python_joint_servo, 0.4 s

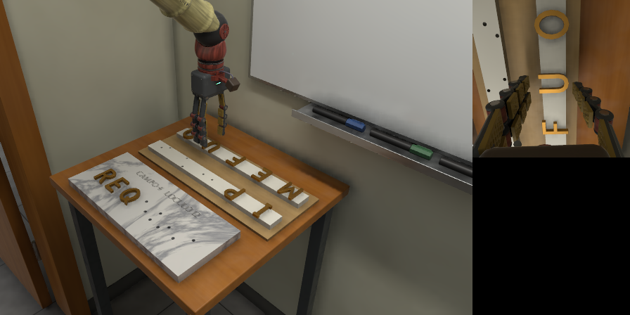R joints 5 69 10 47 0 54 -80, 822 -75 70, -2 0 -100, 96 -27 -2, 63. Torso joints 318. Camera 16 -576 633, 73 38 -56, 48 -88 2
arm.servo_j([0.094, 1.210, 0.174, 0.829, -0.005, 0.938, -1.393])
arm.gripper.move(0.063)
torso.move(0.318)

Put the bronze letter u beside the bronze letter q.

arm.servo_j([0.094, 1.230, 0.170, 0.811, -0.005, 0.931, -1.393])
